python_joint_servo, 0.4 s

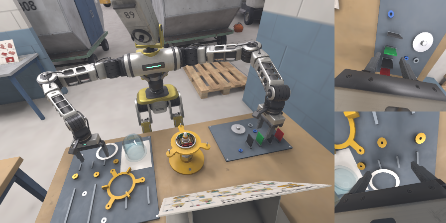R joints 107 75 -124 112 -95 67 -143, 395 -358 51, 9 1 -100, 0 -100 -1, 110. L joints 104 66 -117 80 -81 77 -78, 466 446 90, 0 0 -100, -100 0 0, 54. Torso joints 368. Base. Camera 928 -24 676, -78 6 -63, 16 98 -10
right.servo_j([1.864, 1.303, -2.168, 1.948, -1.661, 1.171, -2.501])
right.gripper.move(0.110)
left.servo_j([1.821, 1.144, -2.047, 1.394, -1.419, 1.349, -1.364])
left.gripper.move(0.054)
torso.move(0.368)
base.move(0.000, 0.000, 0.000)

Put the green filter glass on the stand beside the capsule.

right.servo_j([1.862, 1.302, -2.169, 1.947, -1.662, 1.169, -2.501])
left.servo_j([1.784, 1.129, -2.091, 1.381, -1.411, 1.271, -1.369])
